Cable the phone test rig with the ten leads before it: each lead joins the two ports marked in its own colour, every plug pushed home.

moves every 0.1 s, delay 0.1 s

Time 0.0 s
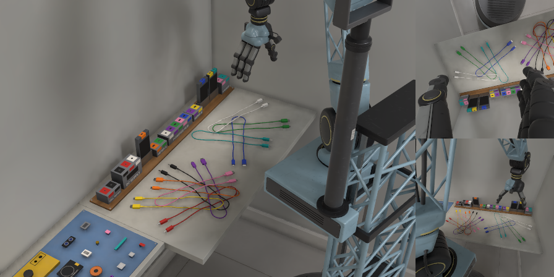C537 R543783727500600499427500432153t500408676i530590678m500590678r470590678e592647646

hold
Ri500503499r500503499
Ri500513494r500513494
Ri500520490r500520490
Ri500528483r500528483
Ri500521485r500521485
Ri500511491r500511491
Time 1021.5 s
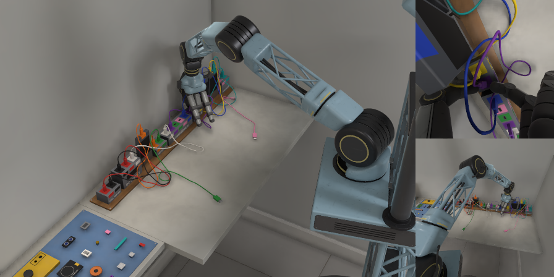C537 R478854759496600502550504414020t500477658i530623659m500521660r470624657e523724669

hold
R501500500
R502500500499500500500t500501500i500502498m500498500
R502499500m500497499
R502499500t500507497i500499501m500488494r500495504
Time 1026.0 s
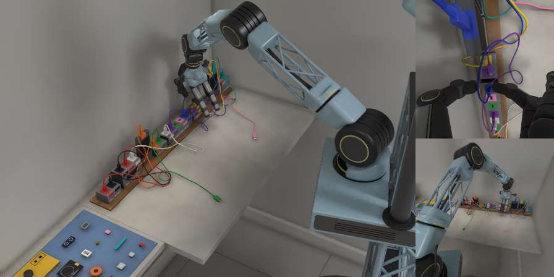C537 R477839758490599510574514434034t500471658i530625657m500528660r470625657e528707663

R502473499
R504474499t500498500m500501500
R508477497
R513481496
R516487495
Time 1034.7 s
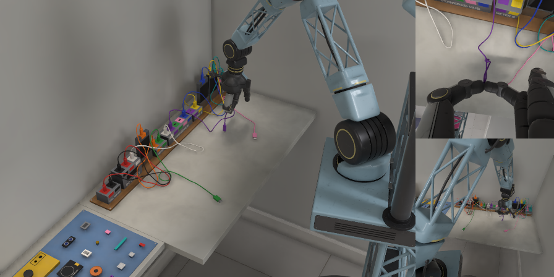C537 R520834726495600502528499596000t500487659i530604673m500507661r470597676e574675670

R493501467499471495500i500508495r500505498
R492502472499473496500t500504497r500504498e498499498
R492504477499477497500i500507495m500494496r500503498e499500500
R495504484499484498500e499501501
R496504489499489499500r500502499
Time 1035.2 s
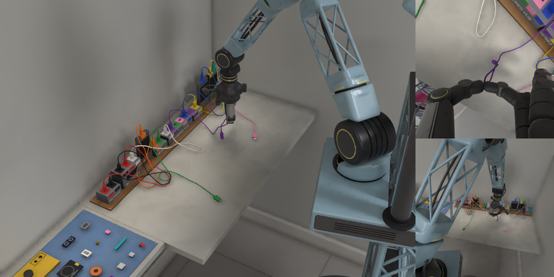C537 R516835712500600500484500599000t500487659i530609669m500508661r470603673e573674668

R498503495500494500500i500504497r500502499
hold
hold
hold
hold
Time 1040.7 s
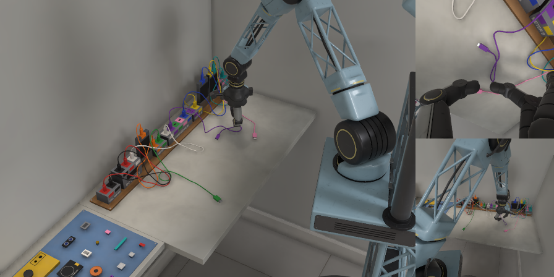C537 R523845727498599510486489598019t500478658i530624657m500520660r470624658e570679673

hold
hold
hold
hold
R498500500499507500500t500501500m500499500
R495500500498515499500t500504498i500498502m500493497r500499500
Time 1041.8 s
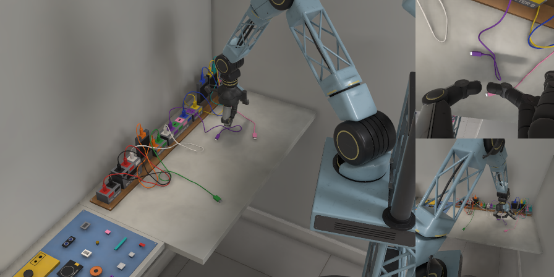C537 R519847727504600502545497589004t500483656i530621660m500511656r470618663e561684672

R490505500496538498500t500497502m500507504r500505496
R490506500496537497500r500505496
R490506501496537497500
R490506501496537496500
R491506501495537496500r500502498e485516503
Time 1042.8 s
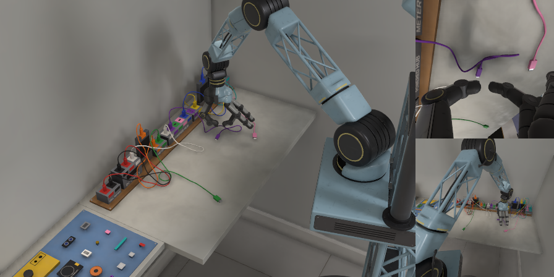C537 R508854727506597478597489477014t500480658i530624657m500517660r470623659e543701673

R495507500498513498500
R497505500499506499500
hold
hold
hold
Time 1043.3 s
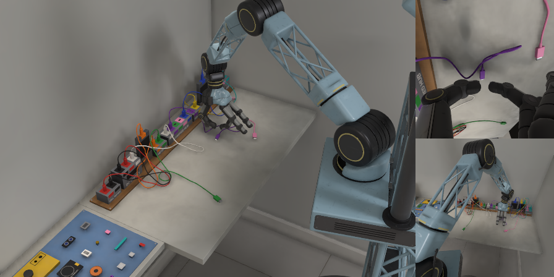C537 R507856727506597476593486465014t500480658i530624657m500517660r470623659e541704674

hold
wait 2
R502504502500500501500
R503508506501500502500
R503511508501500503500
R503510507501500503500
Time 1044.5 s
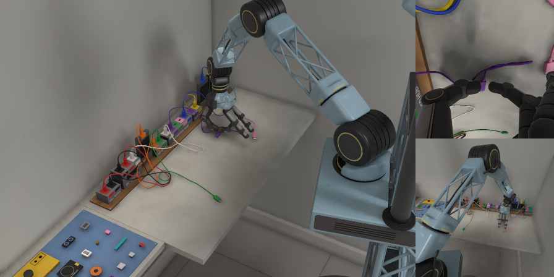C537 R508864731501597477593491465014t500480658i530624657m500517660r470623659e543708679

R500507500
R500506500
R500505500
R500503500
R500503500
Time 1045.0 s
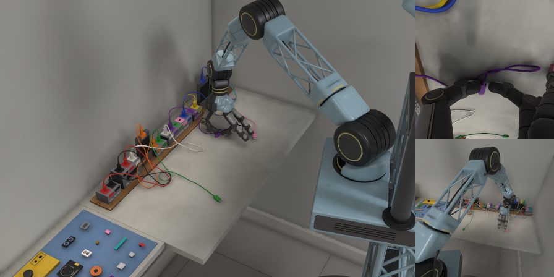C537 R508867731501597478593491465014t500480657i530624657m500517660r470623659e542710680

hold
hold
Rt500499501
hold
hold
R501501501499501499500t500499502
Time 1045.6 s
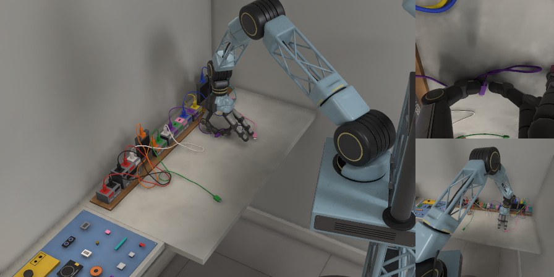C537 R508867731500598478593492465014t500481657i530624657m500517660r470623659e542710680

R502500503499502498500t500501502m500498500r500502498
R503500504499502497500t500501500m500497499r500501499
R503500505499502497500t500506497i500496504m500489494r500499501
R503501504499502497500t500512493i500494505m500480488r500496503
R503501503499502497500t500499501i500501499m500502502r500503497
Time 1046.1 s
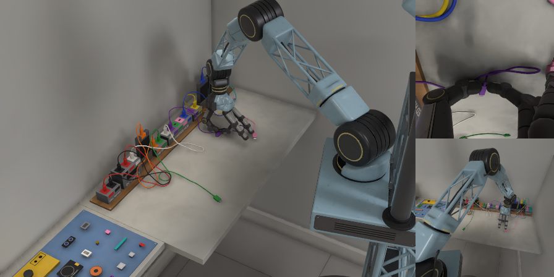C537 R509867733503597476592488462007t500483657i530621660m500513658r470621661e541712680

Rt500505498i500499500m500492497r500502498
R501501501t500511494i500494504m500483491r500496503
Rt500514493m500479487r500492506
Rt500512494i500493505m500481489r500492506
Rt500511495i500493505m500484492r500492506
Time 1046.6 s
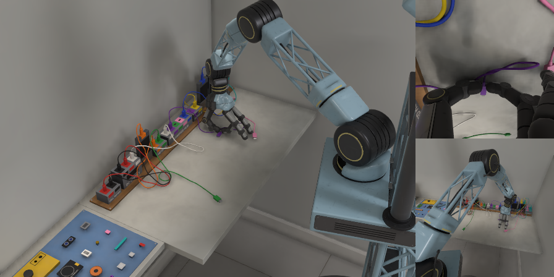C537 R510867733504597476591486461006t500483658i530615664m500512659r470615664e540713680

Rt500508496i500492505m500488494r500492505
Rt500506497i500492505m500491496r500492505
Rt500505498i500493504m500492497r500492505
Rt500504498i500494504m500494497r500492505
Rt500503499m500495498r500492504
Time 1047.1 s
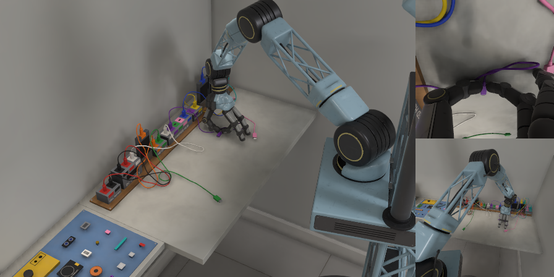C537 R510867734504597476591486461006t500484658i530604671m500513660r470604672e540713680

Rm500496498r500498501
Rt500506497i500504498m500491495r500506497
R500501500t500512493m500480488r500508496
R500500500t500519488i500501500m500470478r500503498
Rt500521486i500495503m500467475r500497501
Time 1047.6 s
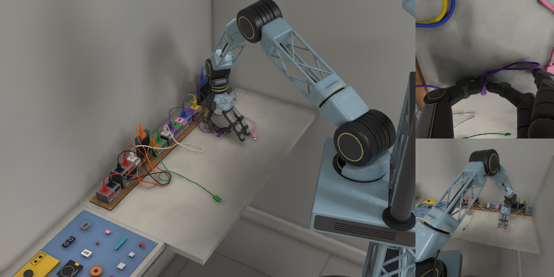C537 R510867734505597476591486461006t500484658i530606670m500513661r470606671e540713680

Rt500522485i500492504m500467474r500495503
R500499500i500493504r500492504
R500497499i500494503m500467474
R499495497t500523484r500495502
R498494494i500496502m500467474r500497501
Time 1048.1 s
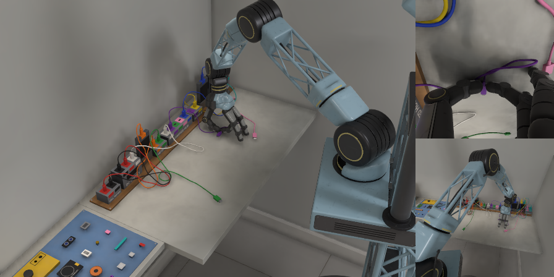C537 R510865733505597476591486461005t500484659i530597675m500512660r470597675e540712679

R495494489
R492496484
R490498479
R490500478e497492492
R491502480e497495494
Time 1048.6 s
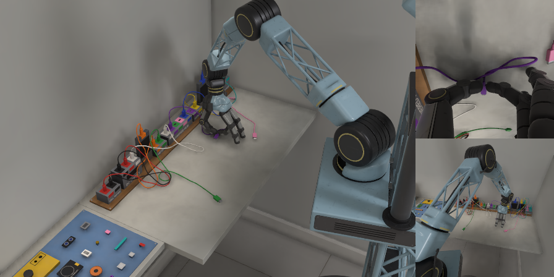C537 R506864724505597476591486461005t500484659i530595676m500512660r470595676e538708675

R493504485e496499496
R495505490499500500500e496501497
R498505494
hold
hold
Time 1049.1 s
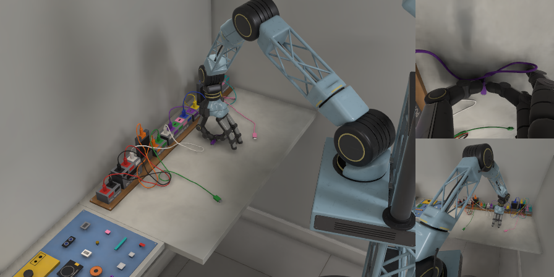C537 R504866720505597475591485461005t500484659i530596676m500512660r470595676e537708673

hold
R500501500
hold
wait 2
R500497497500495501500
R500493494500489501500
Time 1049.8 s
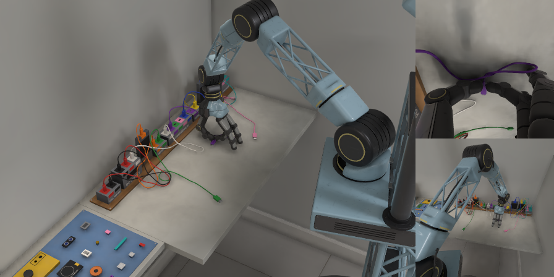C537 R504866719506597475592485464005t500484659i530596676m500512660r470595676e537708673

R500489490500482501500
R502487487501477500500
R504489484501472500500
R507493480500469500500
R509497478500468500500
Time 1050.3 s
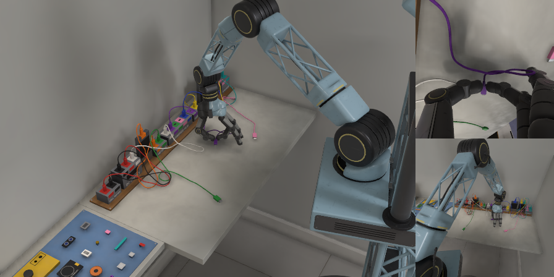C537 R505861712514597480599487506005t500484659i530595676m500512660r470595676e536701667

R511501477500468499500e499488488
R511505477500470499500
R511508478500475500500
R511509480500485500500
R510509482
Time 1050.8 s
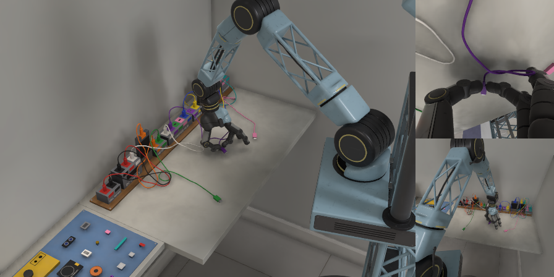C537 R512863701522597489585487551005t500484659i530595676m500512660r470595676e535696662

R508508487
R505506491
hold
hold
hold
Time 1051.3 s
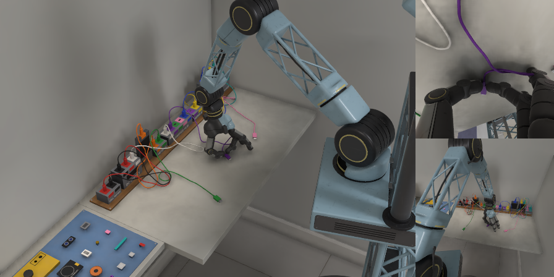C537 R514866697522597489585486551005t500484659i530596676m500512660r470595676e534696661

hold
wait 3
R500502502
R499503503m500467475
R498503503t500517488i500505497m500474482r500507497
Rt500505495i500512493m500491494r500520489
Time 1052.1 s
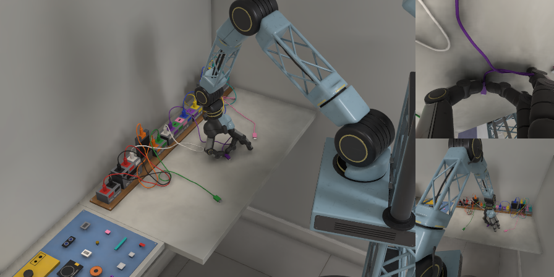C537 R514866698523597489585486550005t500484659i530597675m500512660r470595676e534697661

Rt500497499i500523485m500504499r500523486
Rt500495499i500518489m500506500r500521485
Rt500495499i500513490m500507500r500513490
Rt500497500i500508494m500504501
hold
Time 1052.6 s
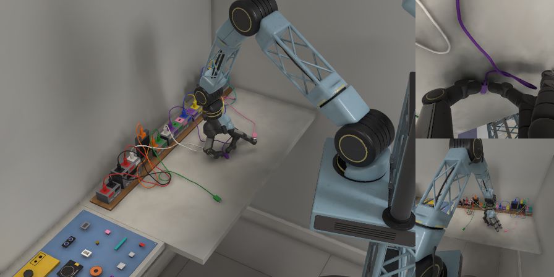C537 R513867698522597489585486551015t500480658i530620661m500518660r470624658e534697662

hold
Ri500504496
hold
hold
Ri500503497
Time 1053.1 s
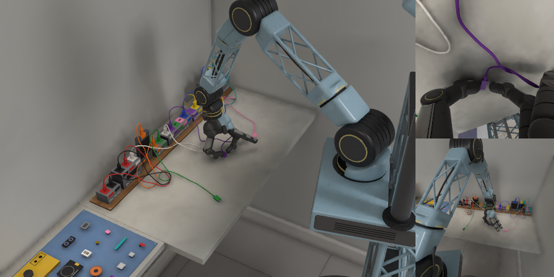C537 R513867698522597489585486551016t500479658i530621660m500519660r470625657e534697662

hold
R500500501500501500500t500501500i500503497m500499500
R498499504500504499500
R497499508501506498500
R496500510501508498500i500503497
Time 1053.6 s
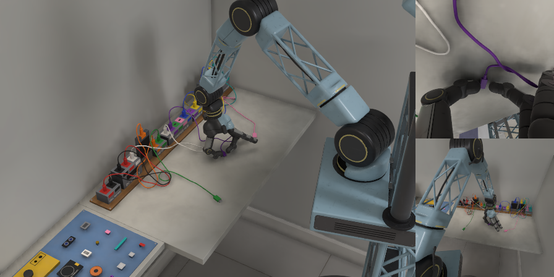C537 R513866699523597488587486548015t500480658i530620661m500518660r470625657e533698662

R496501510501508498500
R497501508501507499500i500503497
R498501505i500503497
R499502502500502500500i500503497
R500502501i500503497
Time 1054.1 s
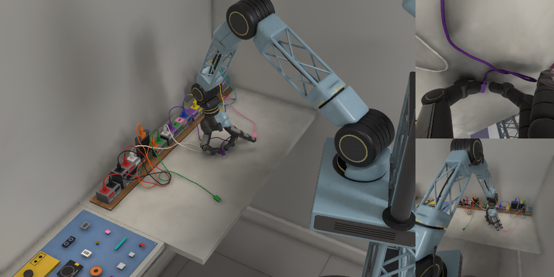C537 R511867703523596487591483538014t500481658i530618663m500518660r470625657e532701663

hold
hold
hold
hold
Rt500498502i500506495
hold
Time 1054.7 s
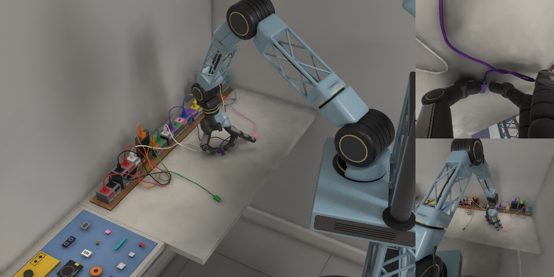C537 R511867703523596487591483537014t500481657i530616664m500518660r470625657e532701663

hold
Ri500505496
Ri500505496
Rt500498502i500505496
Ri500504496
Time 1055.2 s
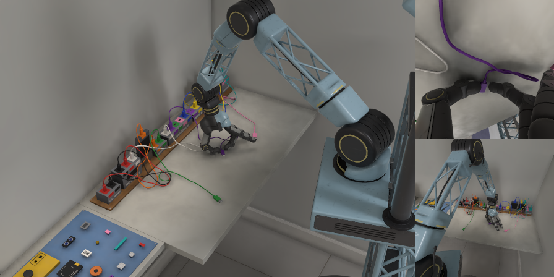C537 R511867703523596487591483537014t500481657i530622659m500518660r470625657e532701663

hold
Ri500503497
hold
Rt500497503
Ri500504496
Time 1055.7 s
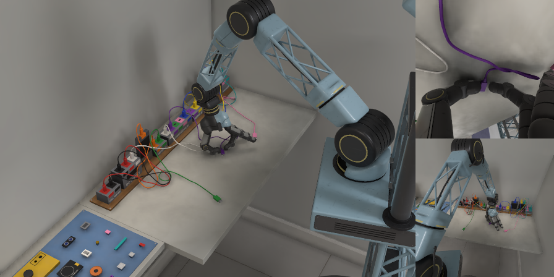C537 R511867703523596487591483537014t500481657i530622659m500518660r470625657e532701663

hold
hold
Ri500503497
hold
Rt500497502i500503497
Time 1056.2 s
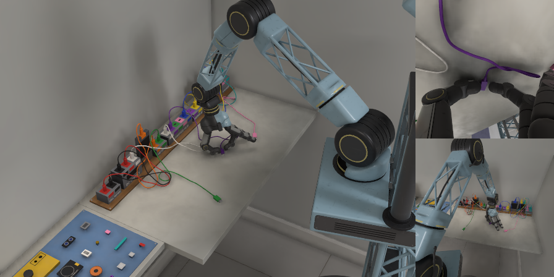C537 R511867703523596487591483537014t500481658i530621660m500518660r470625657e532701663

hold
hold
Ri500503497
hold
hold
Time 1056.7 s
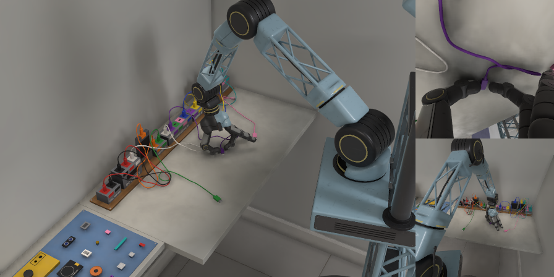C537 R511867703523596487591483537014t500481658i530620661m500518660r470625657e532701663

Ri500503497
hold
R500502500i500503497
R499501505500503499500i500503497
R497500511500507500500t500500501i500506494m500498500
R496500515500509500500t500502499i500506494m500497498r500499501
R497501515500509500500t500507496i500504497m500490495r500496503
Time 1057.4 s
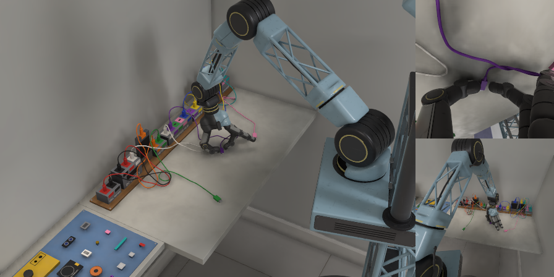C537 R510866706522597486594483531014t500480659i530618663m500517660r470625657e533702665

R498501510t500513493i500501500m500481489r500494505
R499501506t500518488i500497502m500474482r500493506
Rt500498503i500505495m500505505r500504497
Rt500500504m500503506
Rt500501503m500501505
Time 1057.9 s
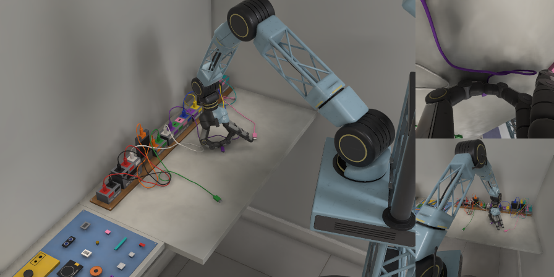C537 R509867710521596484595483526000t500487656i530616664m500507656r470621660e533704666

Rt500504501m500498502
R500499499t500505500m500497502
R500497499t500501500m500496501
R500494500t500503498i500505495m500497499e505495502
R500492500t500512492i500502498m500483489r500497502e506494501
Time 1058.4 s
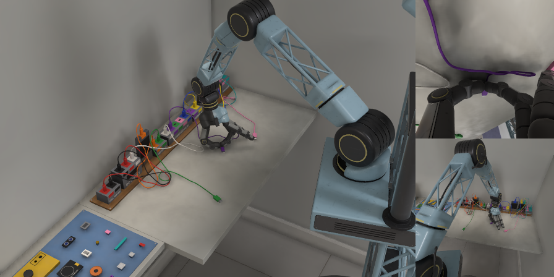C537 R509866710521596484595483526000t500488659i530619662m500507661r470624657e534703666

R501491500t500520486i500499501m500473479r500494505e504493498
R500492499t500522484i500495504m500469475r500493506
R500494500i500494504r500492506
Ri500494505m500470476r500492506
R500500500t500519486i500494504m500471477r500492506
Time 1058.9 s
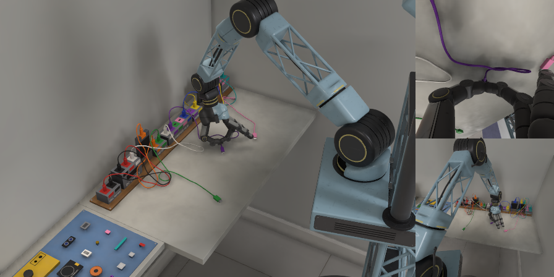C537 R510862710521596484595483526000t500490657i530612667m500506659r470615665e535700665

Rt500518487i500492505m500473479r500492505
Rt500514489i500492505m500477483r500492505
Rt500511492i500492505m500482487r500492505
Rt500507494i500492505m500487491r500492505
Rt500503496i500491504m500493495r500491504
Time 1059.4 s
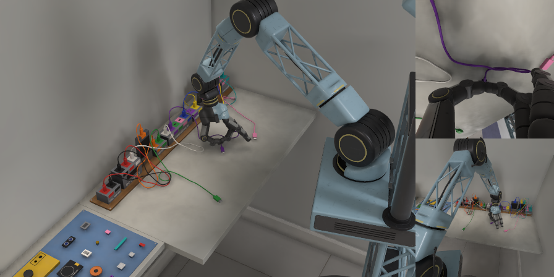C537 R509862710521596484595483526000t500490658i530603673m500506659r470605672e535701665

Rt500500498i500492504m500499498r500491504
Rt500503497i500501499m500496497r500495502
Rt500512493i500505497m500483489r500501499
Rt500519487i500506496m500472479r500504498
Rt500520486i500502498m500471477r500502499
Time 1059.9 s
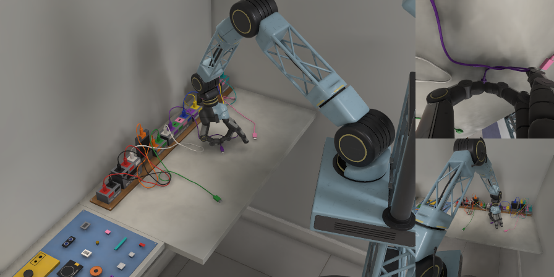C537 R509862710521596484595483526000t500489656i530598675m500506658r470596676e535701665

Rt500519487i500498500m500471478r500499500
Rt500518487i500496502m500472478r500498501
R500500500500502500500t500515489i500499501m500475481r500501500
R501500501500505500500t500505495i500511494m500489491r500512494
R501500503500507500500t500491500i500520488m500507500r500520488
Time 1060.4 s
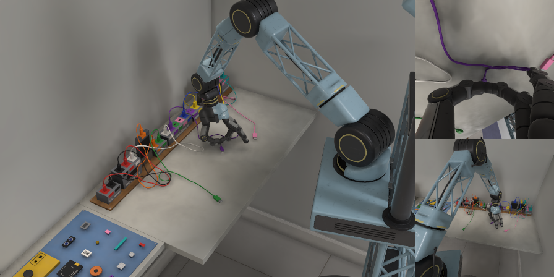C537 R509862710521596484596483524000t500490656i530597675m500506657r470597675e535701666

R501500504500508500500t500485502i500521486m500516503r500521486
R501501503500508500500i500516489m500516504r500516489
R501503502500508500500t500492502i500511492m500510503r500511491
R500505502500506500500t500498501m500503501
R500506501m500499500
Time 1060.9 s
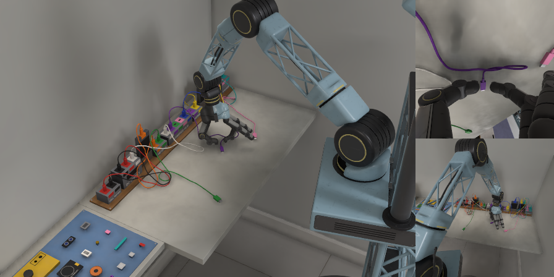C537 R510863711519596481598483510022t500477658i530623658m500522660r470623659e535702667

R500507500500501500500t500501500
R500507500t500502500m500498500
R500506500
R500505500
R500503499t500501500m500499500
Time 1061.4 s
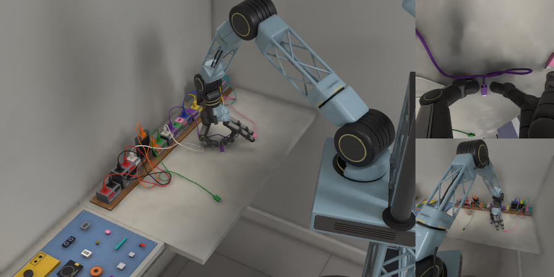C537 R510866712519596481598483508019t500478658i530625657m500520660r470625657e534705668

Rm500499500
Rt500501501
Rt500502501m500499500
Rm500499500
Rt500501501
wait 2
R501502500t500502501m500497500
Rt500504500m500495500
Rm500495500
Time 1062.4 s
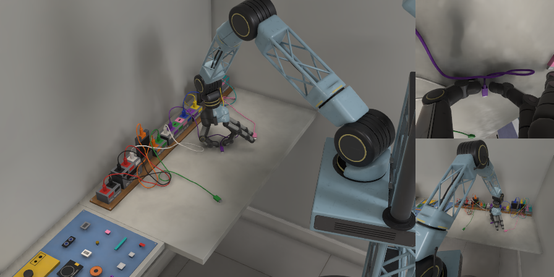C537 R510867712518597481598483508010t500483657i530625657m500516660r470625657e534705668

Rt500503501m500495500
Rt500503501m500495500
Rt500503501m500495500
Rt500503501m500495500
Rt500504500
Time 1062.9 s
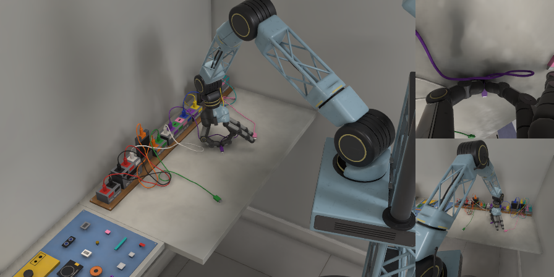C537 R510867712518597481598483508000t500487658i530625657m500510661r470625657e534705668

Rt500505496i500497502m500489493r500497503
Rt500513491i500493506m500477483r500493506
R501503499t500519485i500493506m500468472r500493506
R501503499i500492506m500468473r500492506
Rt500520485i500492506m500466472r500492506
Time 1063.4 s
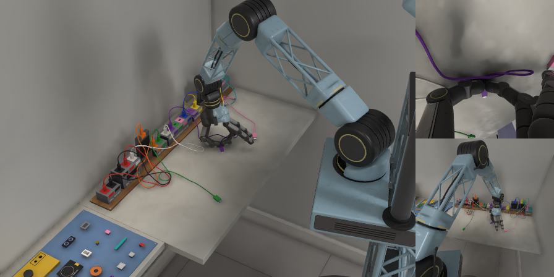C537 R510867712518597481598483508000t500488658i530617663m500510661r470617663e534705668

Ri500492506r500492506
Ri500492505r500492505
R501504500i500492505r500492505
R501502499i500492505r500492505
R501500499i500492505r500492505
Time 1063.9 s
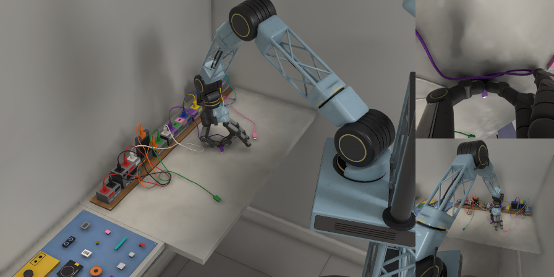C537 R510867712518597481598483508000t500488658i530605671m500510661r470605671e534705668

R501497499i500493504r500492504
R501493499
R500489500t500518488i500497501m500469476r500496502
R500487500t500515490i500495502m500474480r500493503
R500489500t500512493i500494503m500478485r500492503
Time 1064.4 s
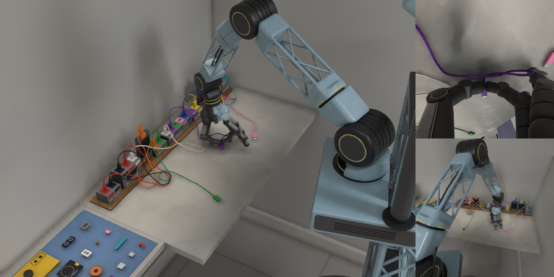C537 R510863711518596481598483508000t500487658i530596676m500509661r470596676e535702667

Rt500510494i500495502m500482488r500495502
R500499500i500497501r500499500
Ri500500499r500502499
hold
hold
Ri500502499r500502499
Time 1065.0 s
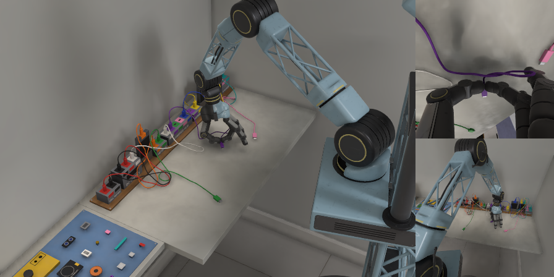C537 R510862711518596481598483508000t500487658i530593677m500509661r470593677e535701666

hold
hold
R501488501503499501500
R502478502507498503500
R502474504515496507500t500511493m500481486r500501500
R501478506522494509500t500510493m500482487
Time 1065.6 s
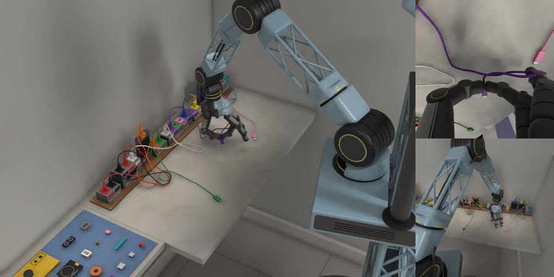C537 R510855713514599492599487510000t500487658i530594676m500509661r470594676e537692660

R498481507525492511500t500511493m500481486
R498485507526491511500t500513491i500501500m500477483
R499488508525490511500t500516489m500473479
R498491507524490510500t500518487m500470476
R497492507524490510500t500520486m500468473
